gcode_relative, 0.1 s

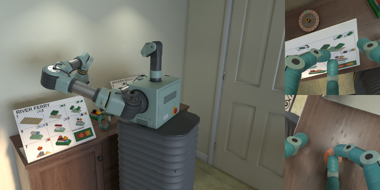R 451 -28 27, -4 52 -85, 88 -39 -27, 32, tips 0 -49 147, 10 6 146, -9 6 146. L 524 109 326, 49 -11 -87, -8 -99 8, 31, tips 0 48 147, 10 -6 146, -9 -5 147. Base. Camera -529 969 728, 52 -79 -32, -83 -55 1

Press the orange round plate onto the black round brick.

T1 G91 G1 X0.3 Y-0.4 Z0.5 A0.0 B0.0 C0.0 S42.4
T1 M100 (middle) -0.7 -1.3 0.6
T2 G91 G1 X0.0 Y0.0 Z0.0 A0.0 B0.0 C0.0 S30.5
